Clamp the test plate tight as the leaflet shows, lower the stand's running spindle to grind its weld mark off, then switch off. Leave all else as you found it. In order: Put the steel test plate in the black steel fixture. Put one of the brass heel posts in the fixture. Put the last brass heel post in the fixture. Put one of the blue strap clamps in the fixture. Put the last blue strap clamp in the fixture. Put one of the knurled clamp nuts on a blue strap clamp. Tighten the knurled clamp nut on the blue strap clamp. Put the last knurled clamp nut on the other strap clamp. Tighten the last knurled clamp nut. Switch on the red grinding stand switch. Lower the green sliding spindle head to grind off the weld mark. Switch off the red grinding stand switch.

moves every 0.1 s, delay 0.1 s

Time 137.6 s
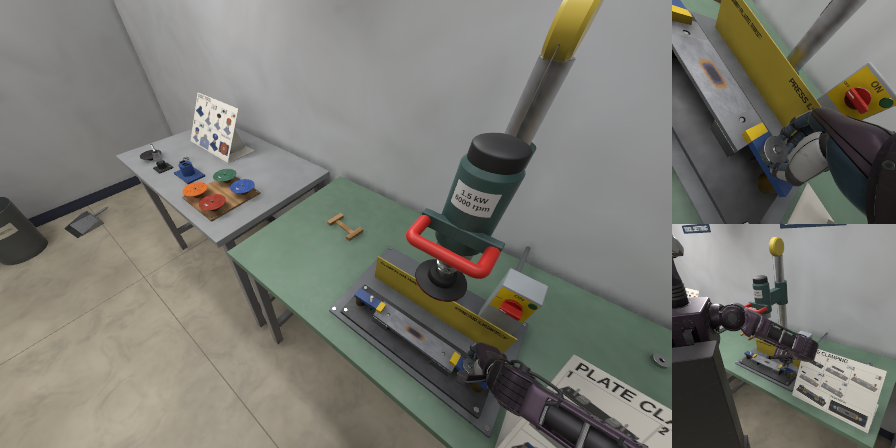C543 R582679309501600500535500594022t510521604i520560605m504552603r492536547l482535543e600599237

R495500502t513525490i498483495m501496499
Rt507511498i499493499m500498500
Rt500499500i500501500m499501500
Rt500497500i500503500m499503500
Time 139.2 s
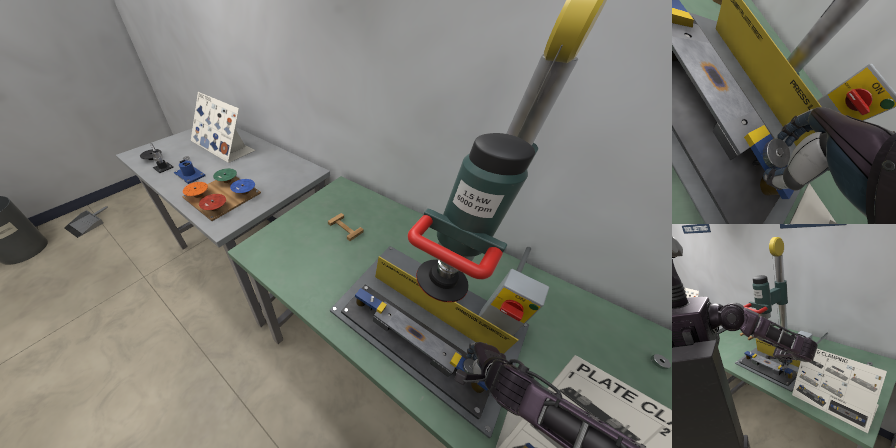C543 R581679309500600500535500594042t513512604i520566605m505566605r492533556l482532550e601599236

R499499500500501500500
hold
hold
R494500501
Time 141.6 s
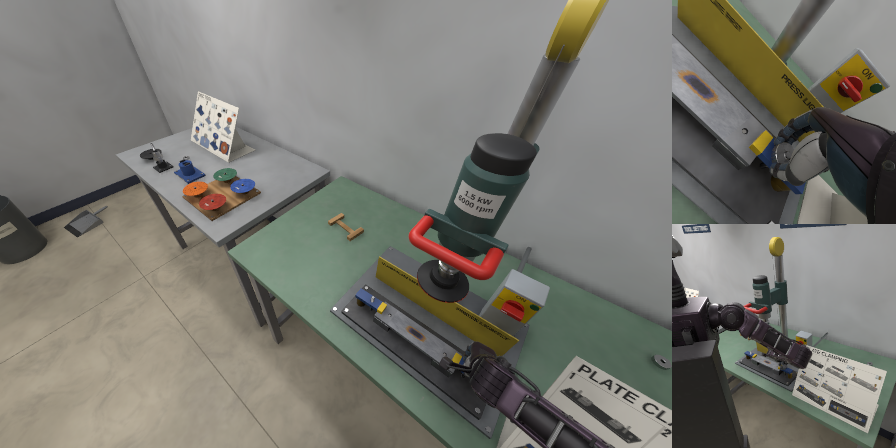C543 R579679309499600500558500582024t509522604i521554605m506563605r492533549l483533544e596607235

hold
hold
R501499498500501499500t508529488r500501499l500501499
R501499498500502499500
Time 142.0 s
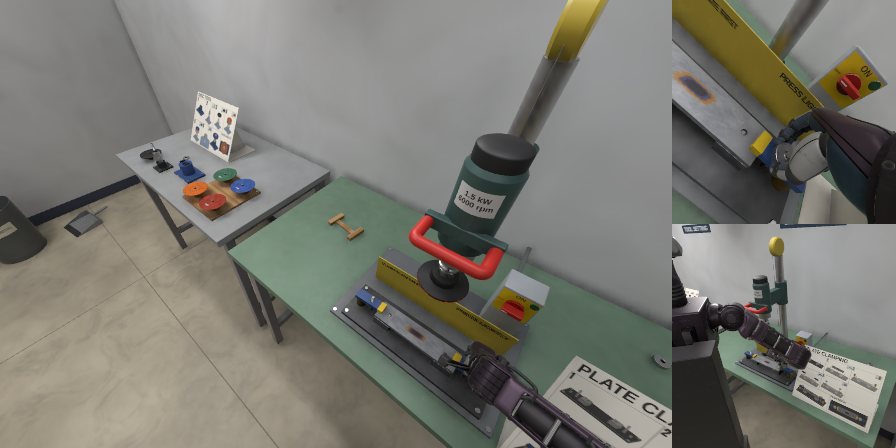C543 R579679309499600500559501580024t510522604i520554605m507563605r492534548l482534544e595607235

R502500497500505500500
R503499497500507500500
R504499496500508499500
R505500495500509499500t509529489i497487496m497481493r500501499
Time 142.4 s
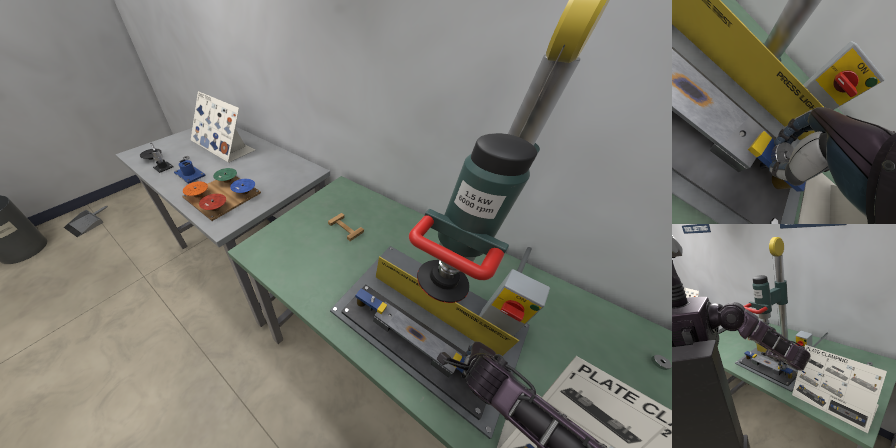C543 R579679309499600500564500577024t511522604i521554605m507563605r492535547l482535543e594608235

R505500495499509500500
R504500495499508500500
hold
Rt498525489i498488495m500483494r500501500
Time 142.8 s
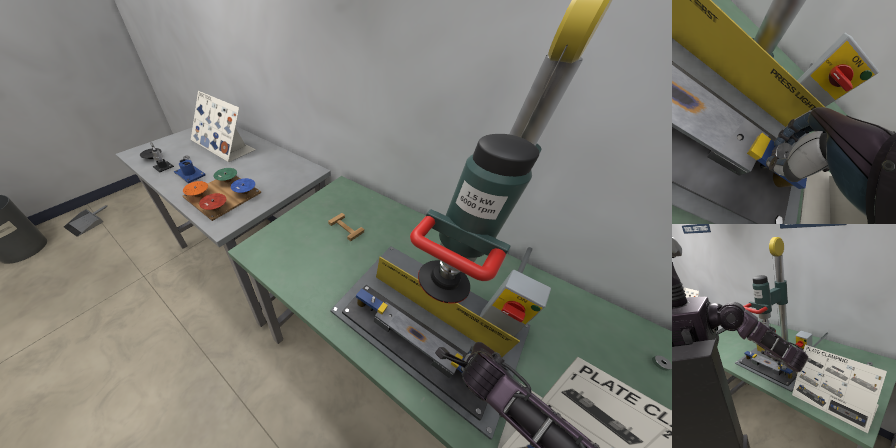C543 R580679309499600500571501571018t518527604i520553605m504563605r492536547l482535543e593610234

Rt497523489
R504499492
R500499497500500500500
hold
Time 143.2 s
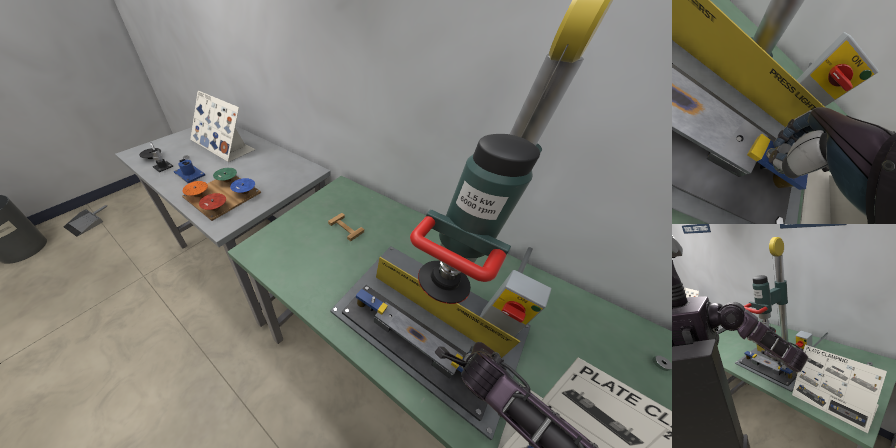C543 R580679309499600500571500570010t522533601i520551604m505561605r492536547l482535543e592611234

Rt495519491i498488496m499482494
hold
hold
R499499498500500500500
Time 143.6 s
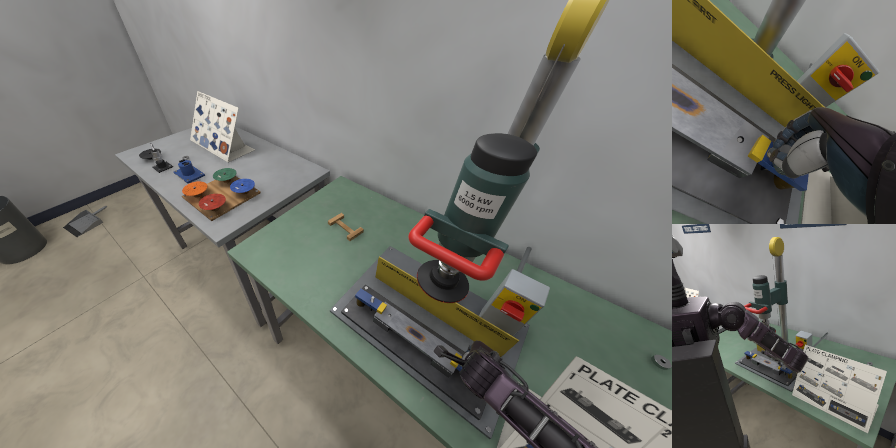C543 R579679310499600501571500571008t522534601i521548604m504561605r492536547l482535543e591611235

hold
Rt495511494i497491496m500482493
Rt495510494i497491497
Rt497508495i498492497m501484494
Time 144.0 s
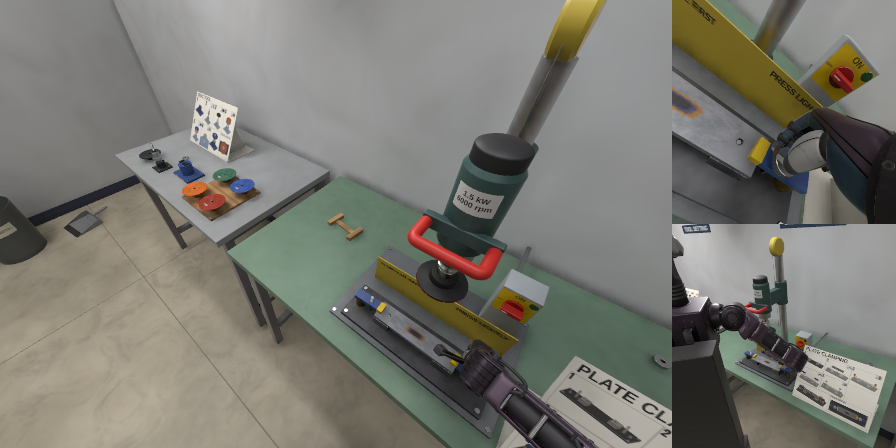C543 R578679311499600501570500571000t522542598i519547604m504558605r492536547l482535543e590611235

Rt495496500i500501500m501491497r500499502l500500501
Rt492478505i501514502m501503499r500499503l501499504
Rt492471505i501521502m500510500r500498507l501499506
Rt491469505m500510500l500499505
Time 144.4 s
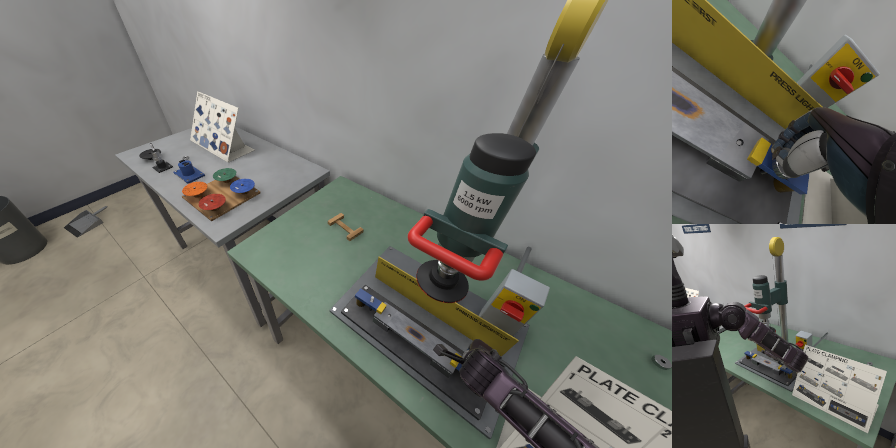C543 R579678311499600501570500571006t521538598i519555605m505559605r492535549l482534545e591611235

Rt490468504r500499504l500499503
Rt489471501
Rt497492501r500500502l500500501
R500497500t501499501i500504500m500504500l500500501
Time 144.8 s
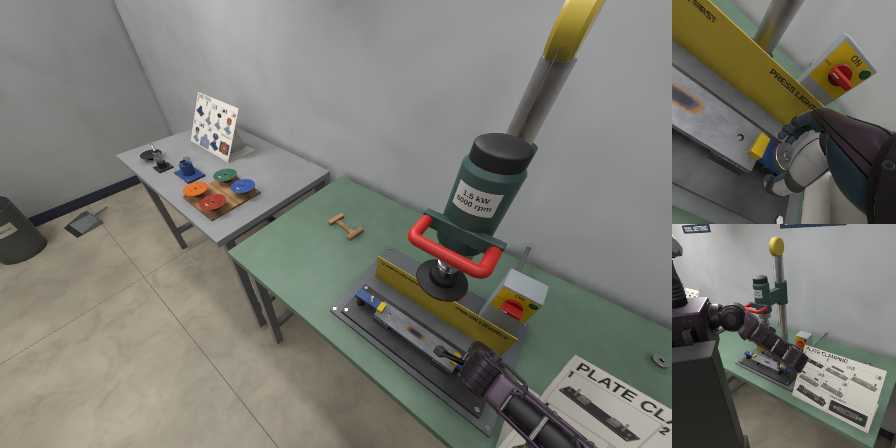C543 R579679311499600501571500571052t510503603i520569606m505568605r492534554l482533549e591611236

R503487497499502499500t503504501
R508474494498502498500t502503501i500502499
R513460496497498497500
R521452500496495495500t500499500i500502499m500502500
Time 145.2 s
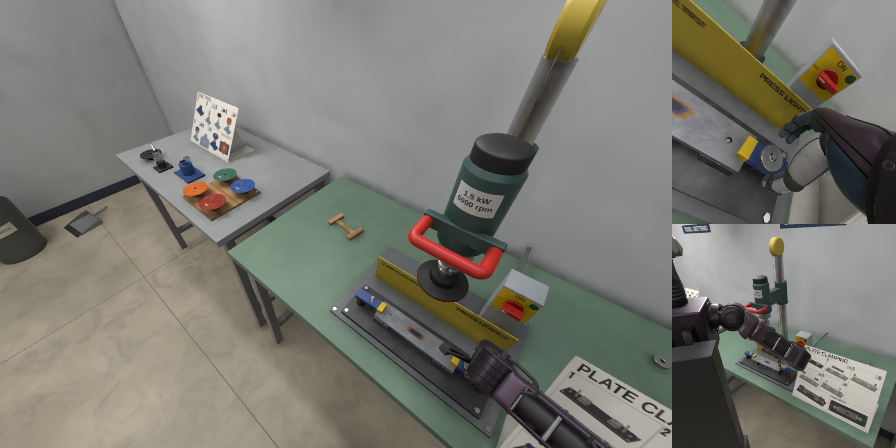C543 R581671309500600499572500570053t512506604i520571606m505571605r492534556l482533550e594608235

R531453504495494493500t500499500m500502500e531455509
R539459507495495492500i500502500e529451511
R543463509496496491500
R546467511497497490500
